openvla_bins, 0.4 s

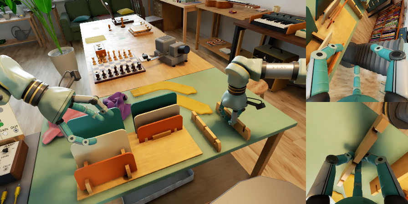R 326 73 750, 14 76 63, -93 32 -17, 9, tips 0 -15 146, 8 8 143, -8 8 143. L -145 59 486, 79 48 37, 61 -62 -49, 76, tips 0 46 147, 40 -23 147, -40 -23 147. Base. Camera 574, -8 -79 -61

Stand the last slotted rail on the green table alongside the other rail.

130 132 131 129 129 127 0 128 128 128 128 128 128 128 128 128 128 128 128 128 128 128 138 128 128 128 128 128 128 128 128 128 128 128 128
